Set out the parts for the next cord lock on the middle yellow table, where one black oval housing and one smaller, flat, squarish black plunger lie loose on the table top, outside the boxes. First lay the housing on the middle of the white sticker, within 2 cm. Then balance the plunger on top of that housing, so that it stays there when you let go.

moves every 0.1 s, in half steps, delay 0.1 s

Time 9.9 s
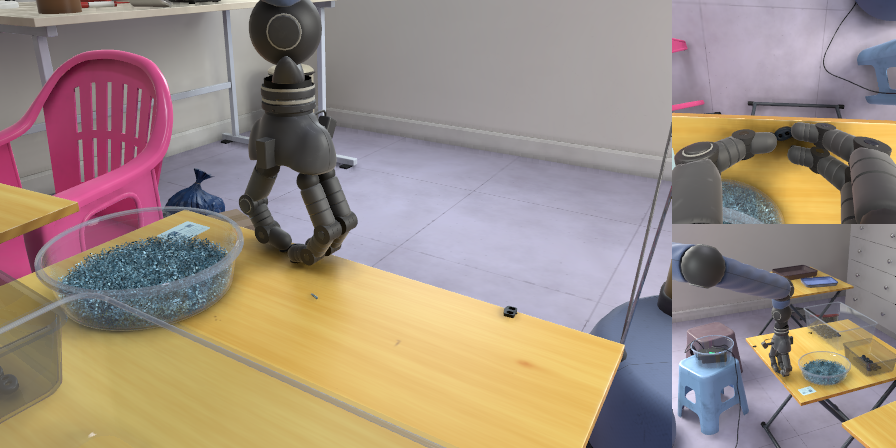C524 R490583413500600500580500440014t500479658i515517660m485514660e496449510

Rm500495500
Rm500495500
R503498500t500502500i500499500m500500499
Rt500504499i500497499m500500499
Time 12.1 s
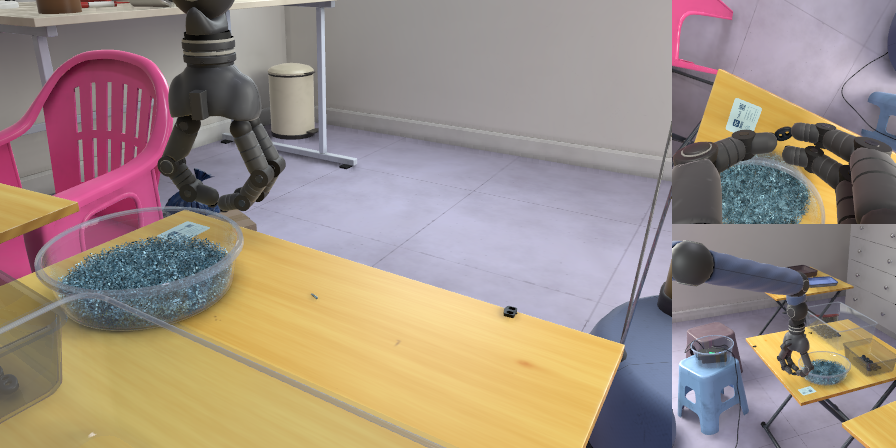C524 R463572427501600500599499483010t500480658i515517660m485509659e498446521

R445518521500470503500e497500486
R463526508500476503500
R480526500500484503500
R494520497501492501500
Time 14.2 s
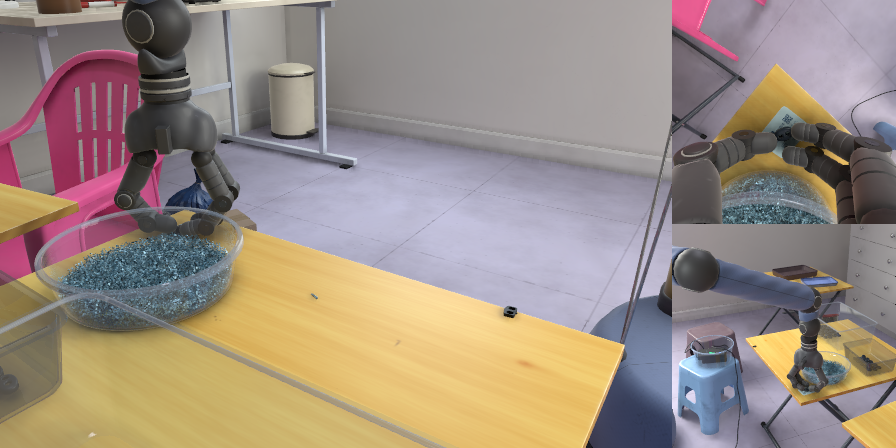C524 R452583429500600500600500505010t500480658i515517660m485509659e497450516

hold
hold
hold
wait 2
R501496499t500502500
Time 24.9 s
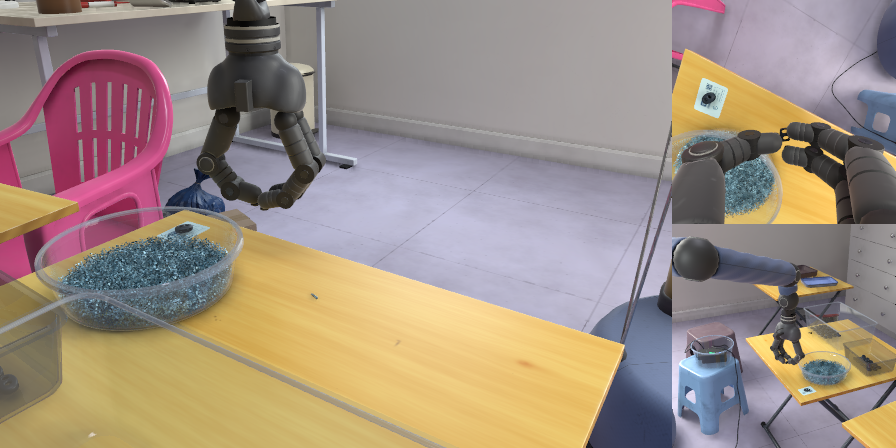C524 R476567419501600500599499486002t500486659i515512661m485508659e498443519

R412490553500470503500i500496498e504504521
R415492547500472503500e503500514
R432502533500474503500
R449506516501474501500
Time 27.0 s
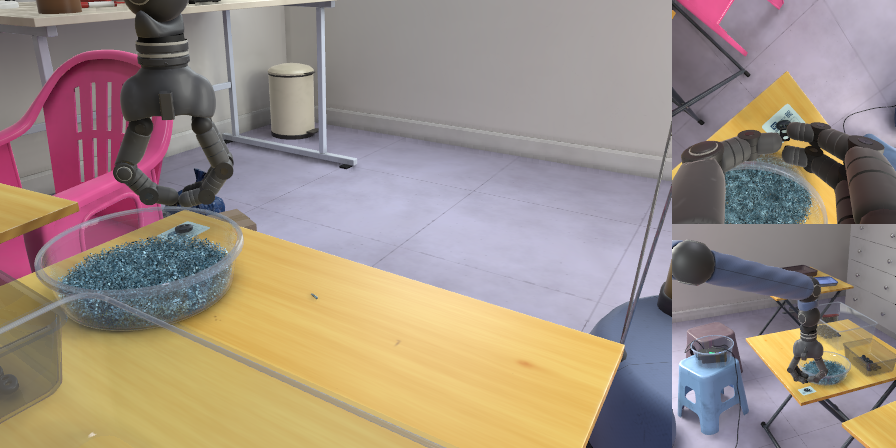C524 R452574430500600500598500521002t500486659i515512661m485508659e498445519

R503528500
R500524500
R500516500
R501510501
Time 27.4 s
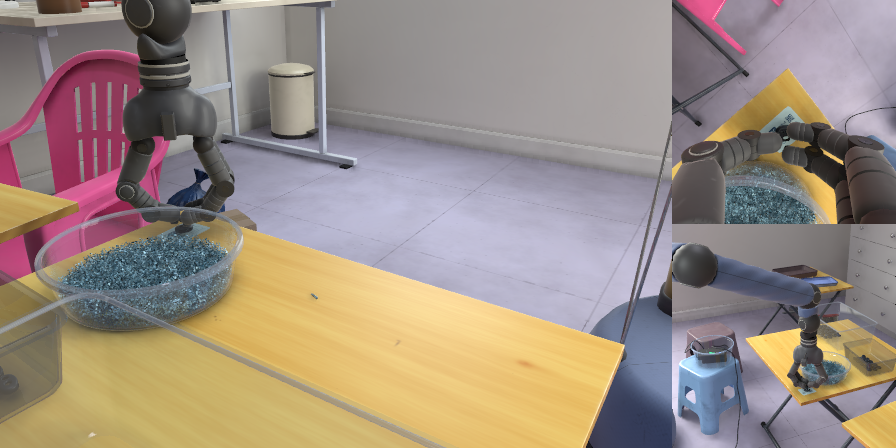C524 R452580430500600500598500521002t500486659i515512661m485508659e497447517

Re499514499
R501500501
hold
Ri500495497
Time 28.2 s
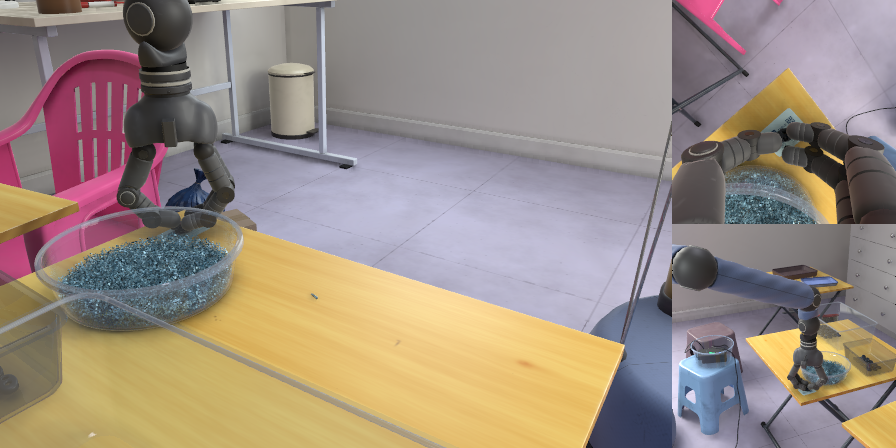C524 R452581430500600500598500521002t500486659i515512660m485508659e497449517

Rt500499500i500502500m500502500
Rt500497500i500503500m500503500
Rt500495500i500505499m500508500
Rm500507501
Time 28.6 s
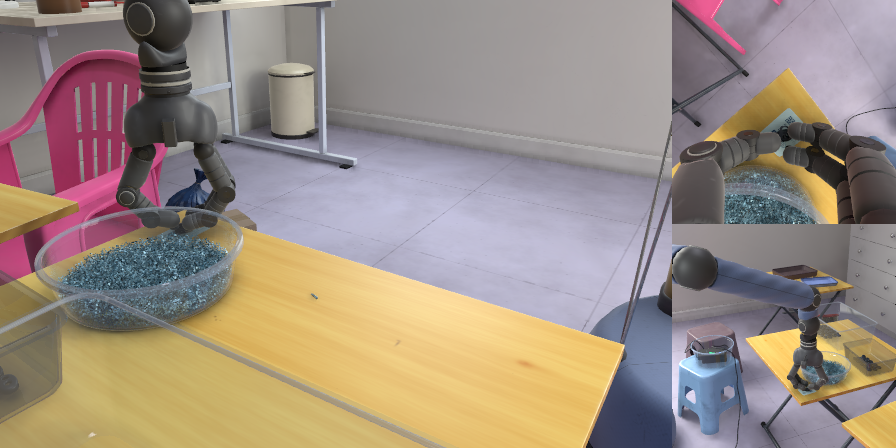C524 R452581430500600500598500521008t500483659i515515660m485512659e497449518

hold
hold
R503494500
R503492500m500501500
R501484501
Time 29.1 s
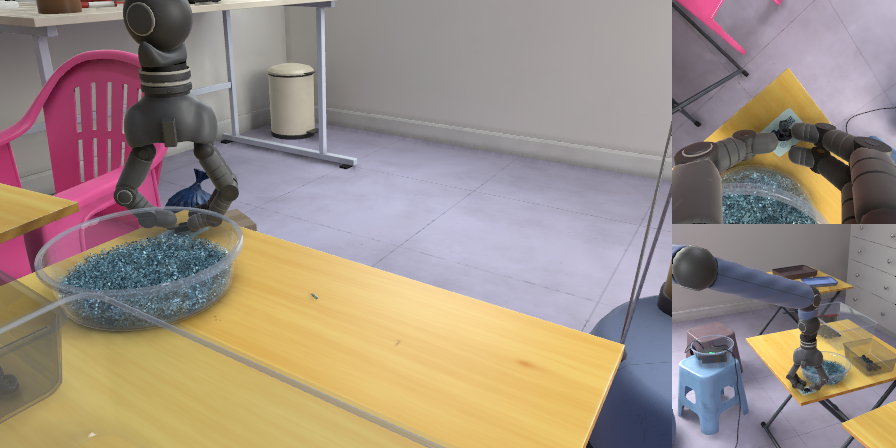C524 R452580430500600500598500521013t500481658i515517660m485517660e497449518

R501472501
R503454506
R501432510
R501414516
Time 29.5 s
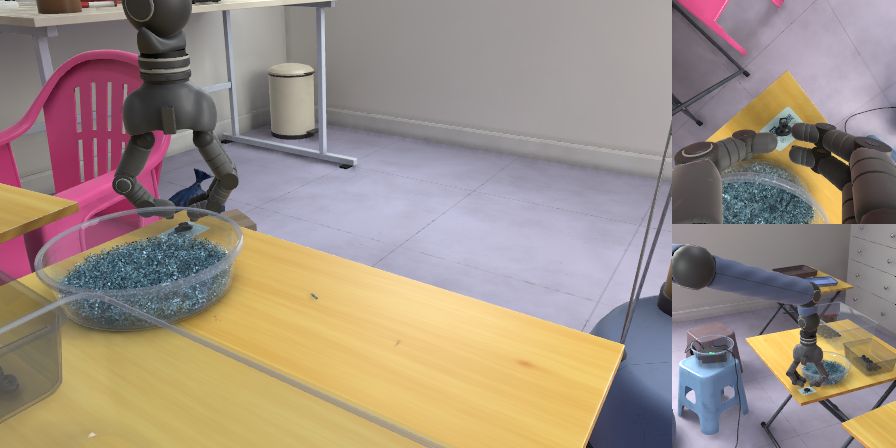C524 R452574431499600500598501521014t500481658i515517660m485517660e498446521

R503402520
R503406523e508476528
R503418523e507480521
R503442517e504488513
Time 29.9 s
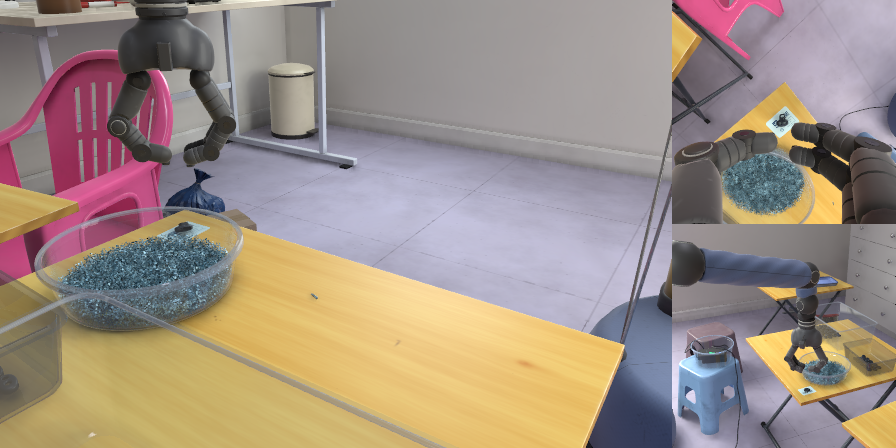C524 R452555435499600499598501521014t500481658i515517660m485517660e500442529

R501468510e501492501
R501484504e499496493
hold
hold
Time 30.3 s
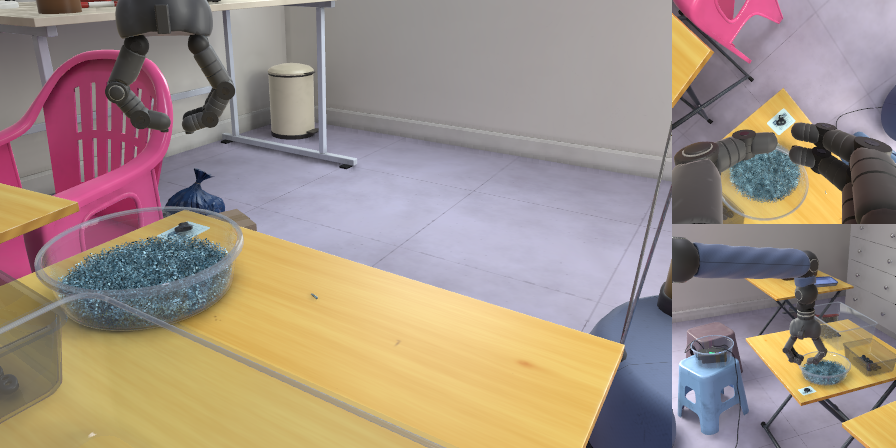C524 R452549436500600500598500521014t500481658i515517660m485517660e501441530

hold
R501500501500494500500t500497500i500503500m500503500
R501506501500486500500
R501522504500478500500
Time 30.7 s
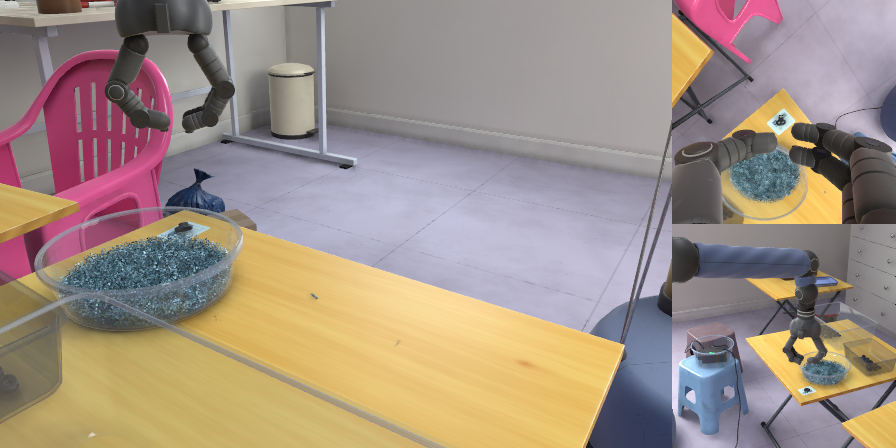C524 R452550437500600500597500524017t500479658i515519660m485519660e501441530

R497540506500472500500
R496560507500470500500
R496572507500468500500
R496570504499466501500e495518483
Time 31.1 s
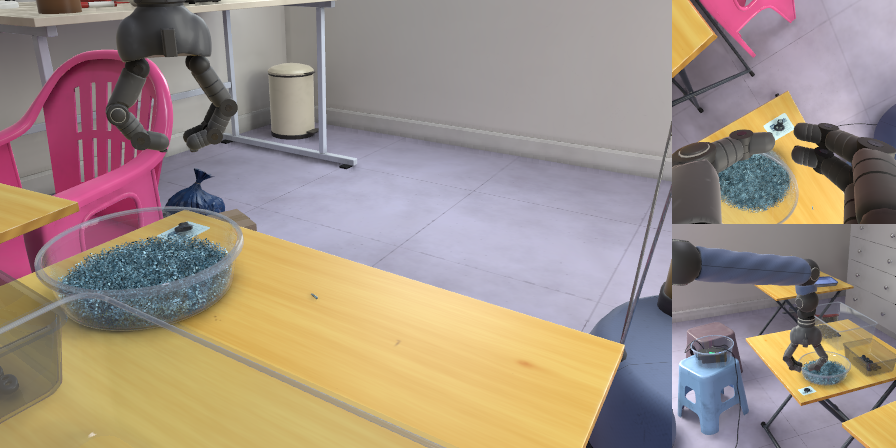C524 R451560438500600500590499543020t500478658i515520660m485520660e500444528

R497558500499466501500e495510480
R499540493499468501500
R502526490499470501500
R502516493499476501500
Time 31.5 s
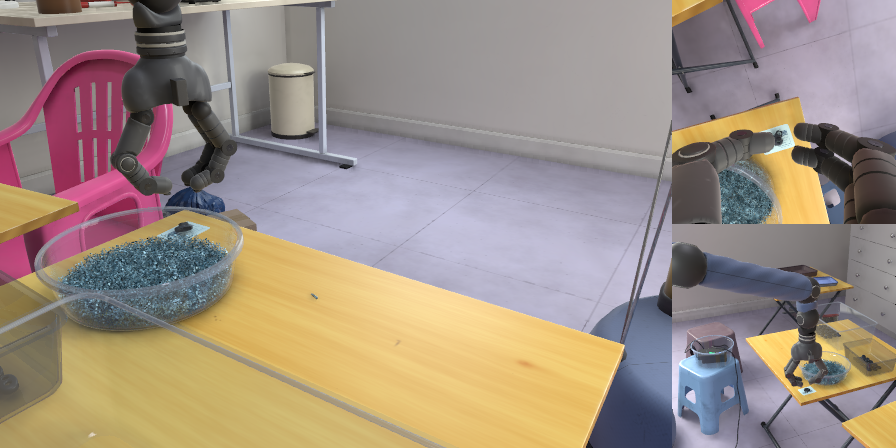C524 R450572437500600500578500563020t500478658i515520660m485520660e499446524

R503510497500484500500
R503504500500492500500
R501502499
R501502501
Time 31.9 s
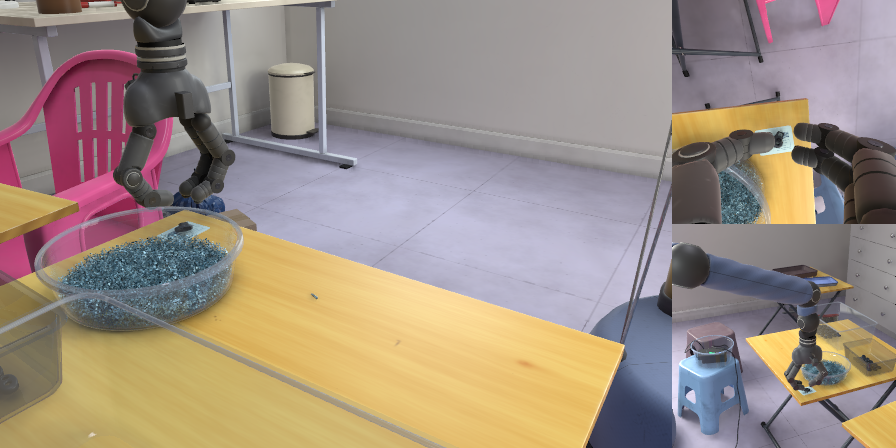C524 R450575436500600500571500571020t500478658i515520660m485520660e499446523

R503502500
R503502500
R501502499
hold
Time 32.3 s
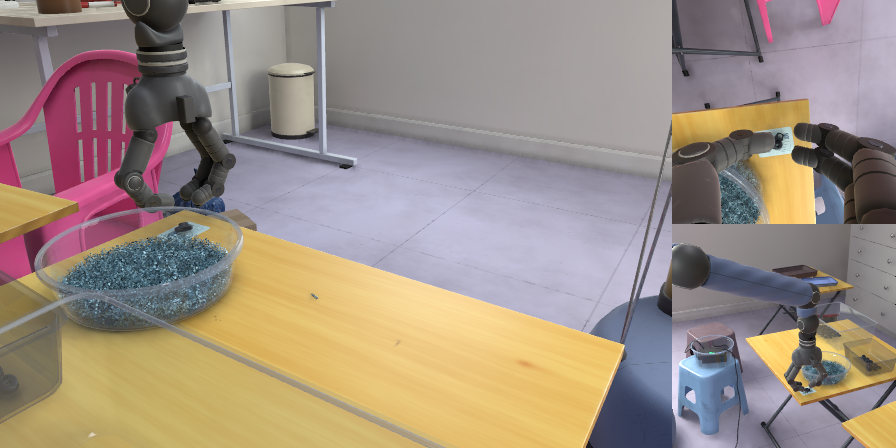C524 R450576436500600500571500571020t500478658i515520660m485520660e499447523

R501498501
hold
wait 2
R501500499
R500504497
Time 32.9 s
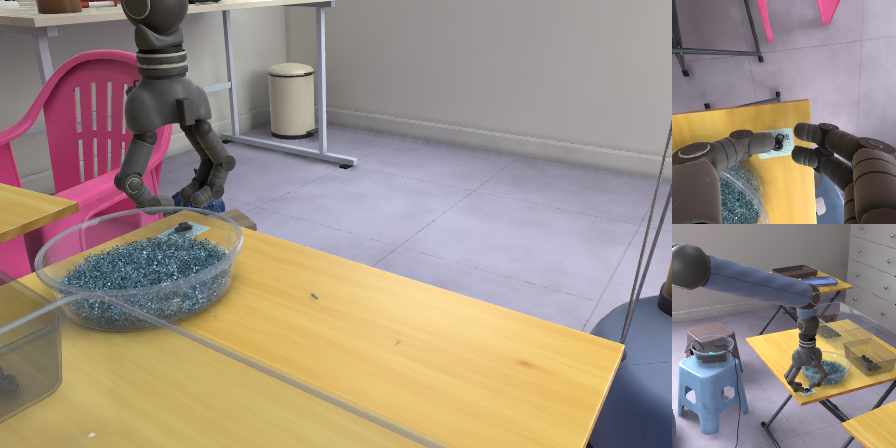C524 R450577436500600500571500571020t500478658i515520660m485520660e499447523

R500506497
R499506499
R500506500
R501508499
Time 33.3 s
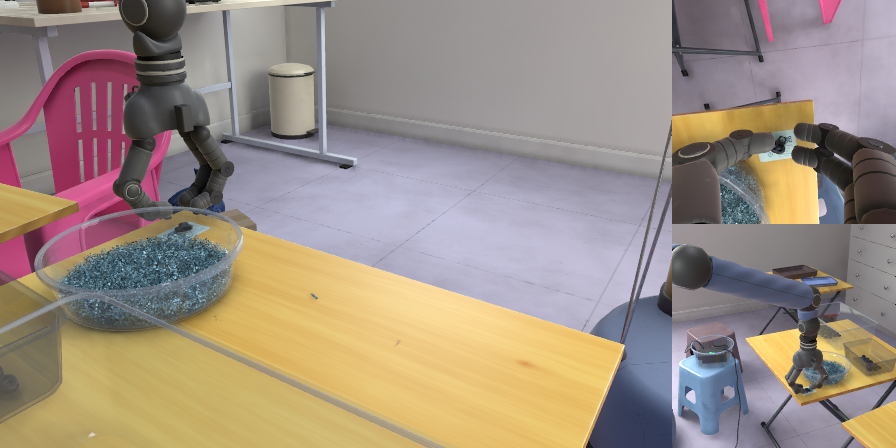C524 R449579436500600500571500571020t500478658i515520660m485520660e498447522

R501508499
R501508499
R503506500
R503506500
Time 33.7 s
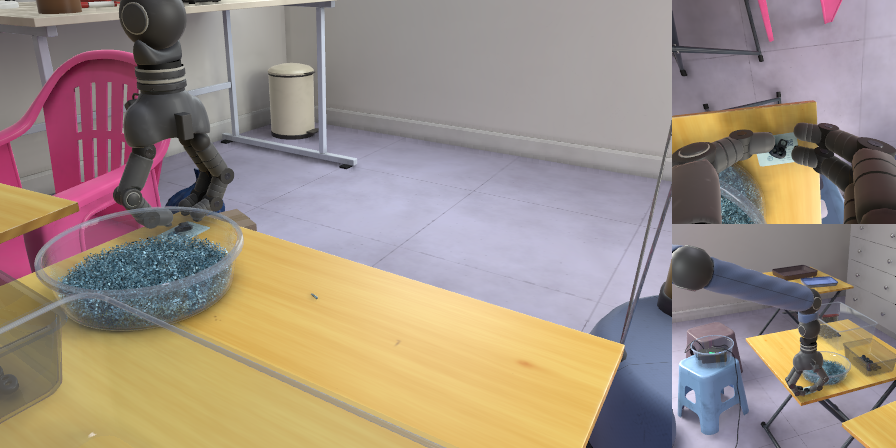C524 R449581435500600500571500571020t500478658i515520660m485520660e498448521

R501506501
R501504501
R501502501
R503496500
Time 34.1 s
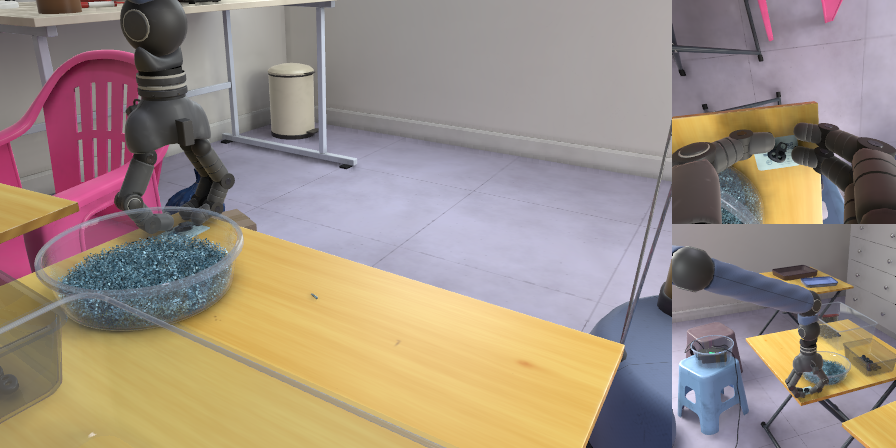C524 R449583436500600500571500571020t500478658i515520660m485520660e498449520

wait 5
Rm500501500
Rt500504500i500498500m500498500
Rt500506500i500495500m500495500
hold
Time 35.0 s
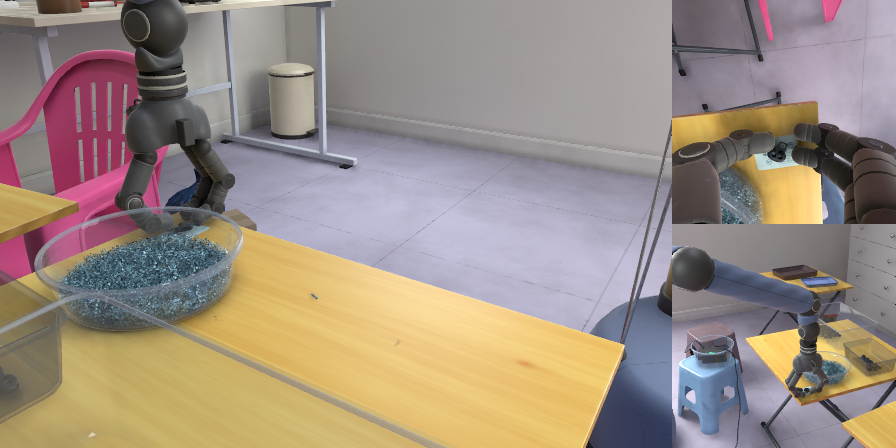C524 R449583436500600500571500571017t500480658i515519660m485519660e498449520

Rt500504500i500495500m500495500
Rt500503500i500495500m500495500
Rt500503500i500495500m500495500
R501498501t500503500i500495500m500495500
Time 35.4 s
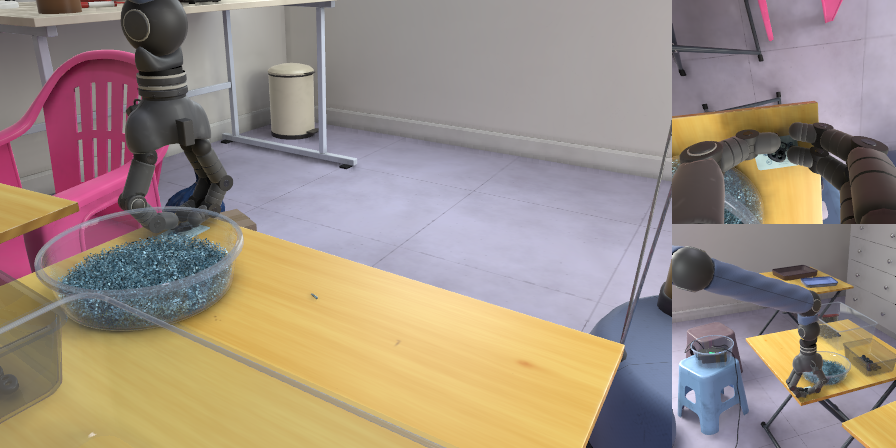C524 R449583436500600500571500571006t500485658i515513660m485513660e498449520

Rt500499500i500495500m500501500
Rt500499500i500500499m500499500
Rt500501499i500500499m500498499
Rt500502499
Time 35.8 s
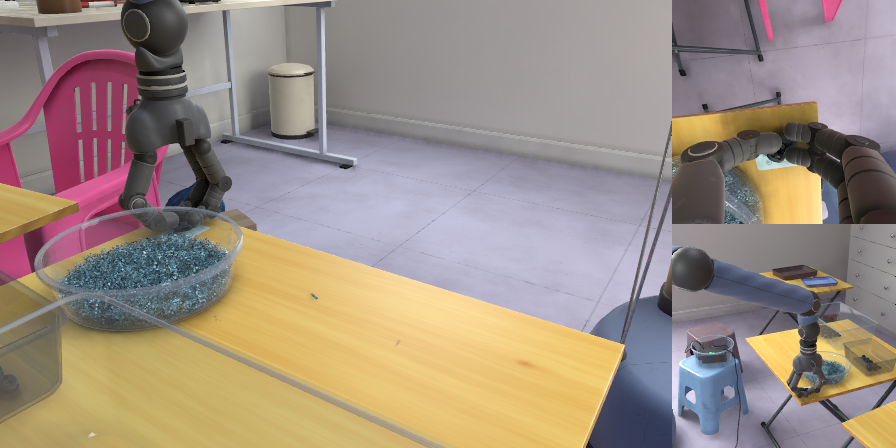C524 R449583436500600500571500571003t500485658i515509659m485512660e498449521

hold
Ri500499500
hold
hold
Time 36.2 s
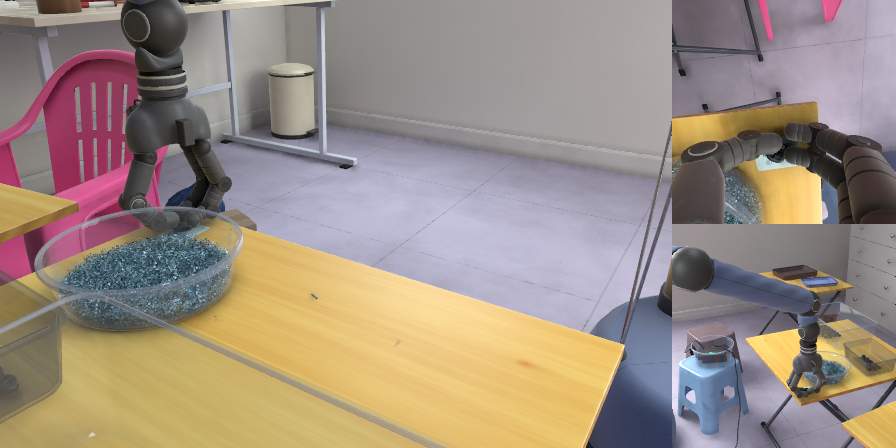C524 R449583436500600500571500571002t500486658i515509659m485511660e498449521

Rt500501500
hold
R503494500500506500500
R501492501500514500500
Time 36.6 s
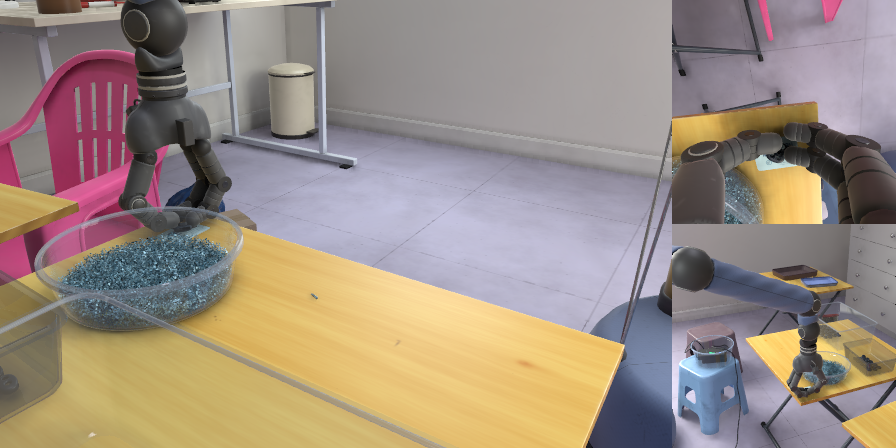C524 R449583436500600500572500570001t500486658i515509659m485511659e498449521

R500490503500524500500t500501500m500498500
R500488506499530501500t500501500
R500486511499534501500
R500486517500536500500t500501500i500499500m500499500
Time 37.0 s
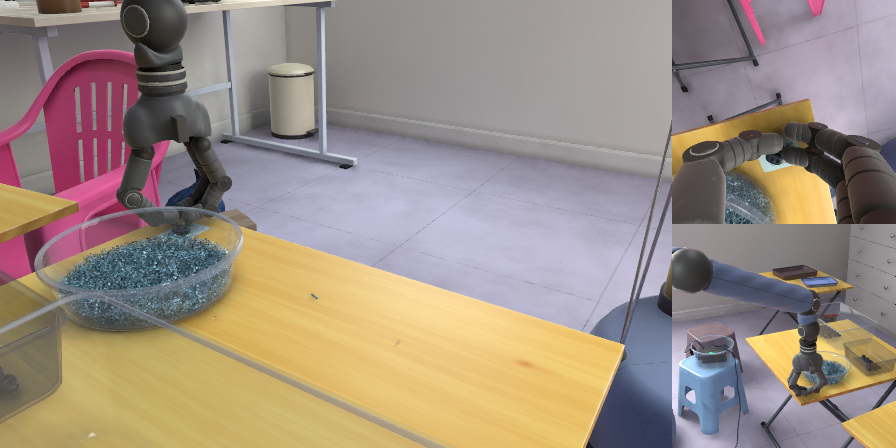C524 R449581437500600500584500554000t500488658i515509659m485509659e498450523

R500488517500536500500t500501500
R501492510500522500500t500501500m500499500
Rt500501500i500499500
Rm500499500
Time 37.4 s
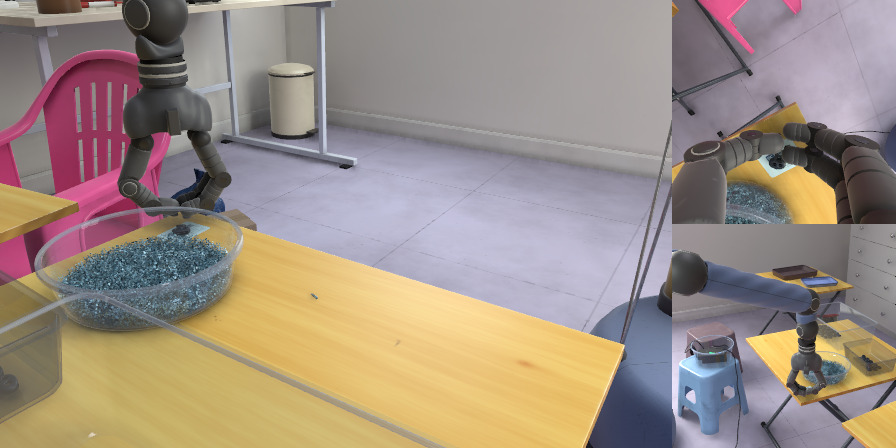C524 R449580439500600499592500539000t500489658i515508659m485508659e499450526

R501496499
R503494497500498500500t500498500i500503500m500503500
R504494490500496500500t500493501i500508501m500508501
R506492480500494500500t500491501i500511501m500510501
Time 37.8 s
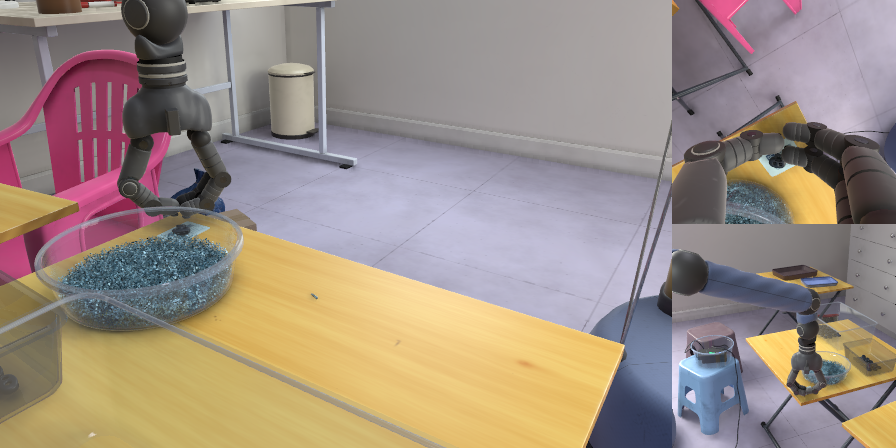C524 R449580438500600500592500540002t500487658i515510659m485511660e499450525

R507490476500492500500
R506492480501490501500
R504494487501490501500m500502500
R503494492500494500500
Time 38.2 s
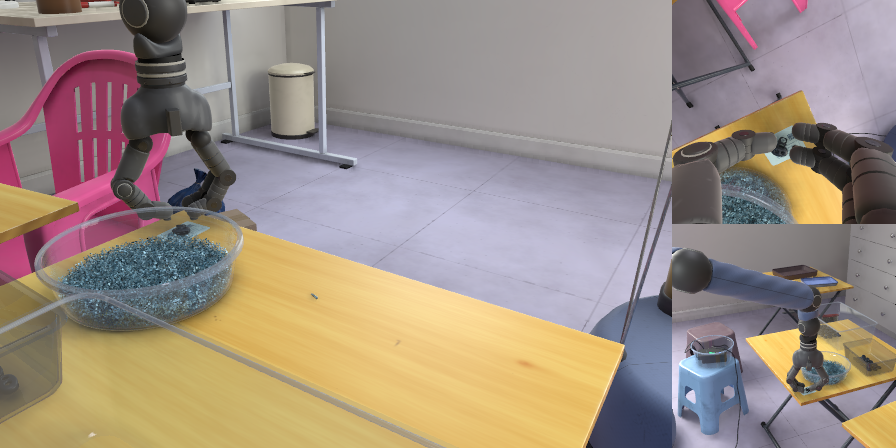C524 R449579434500600500589500546016t500480659i515519660m485518660e498449521

R503494497500496500500
hold
hold
hold
R501500501500492500500
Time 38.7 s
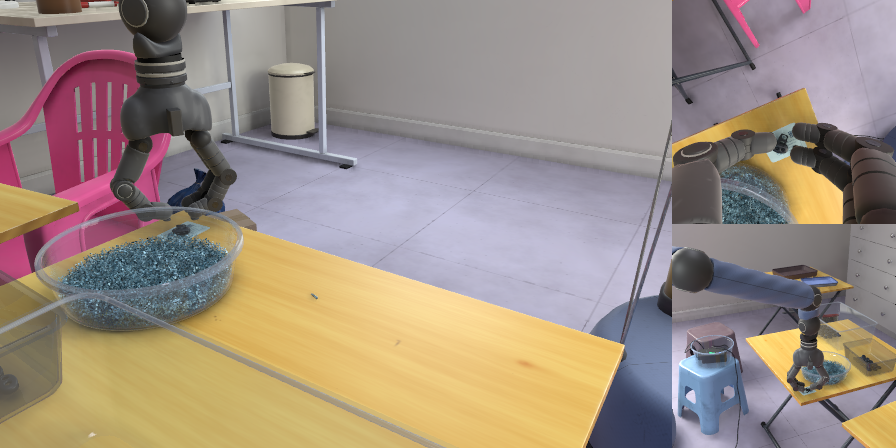C524 R450579434500600500588500548017t500480659i515519660m485519660e498449521

R503502500500480500500
R503504500500476500500
R504506499500482500500
R503506500500490500500
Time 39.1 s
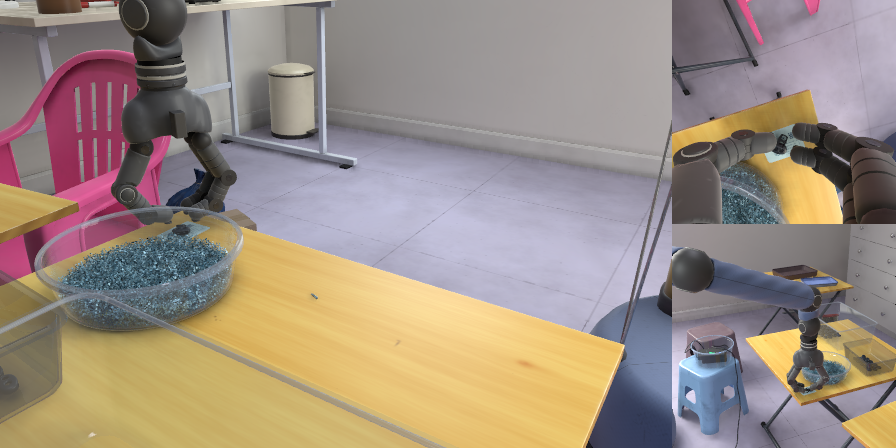C524 R450580434500600500581500559017t500480659i515519660m485519660e498450520

R503506500
R501506501
R501506499499500501500
R501502499
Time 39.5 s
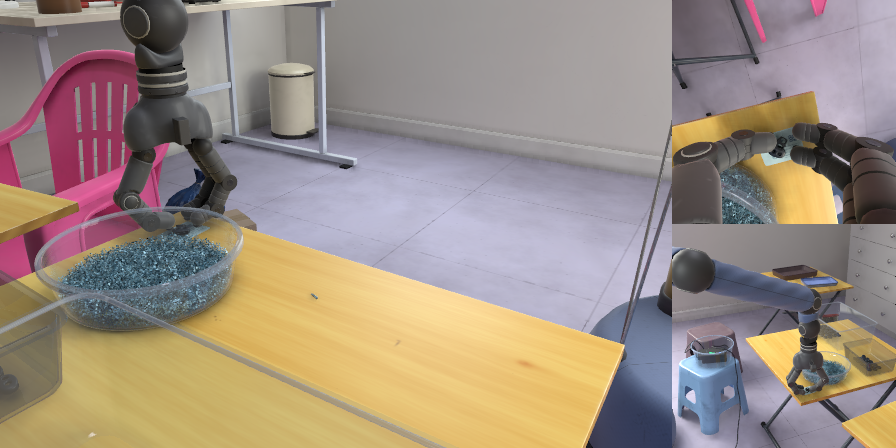C524 R450582434500600500579500561017t500480659i515519660m485519660e498450520

R503500500
R501496501
hold
hold
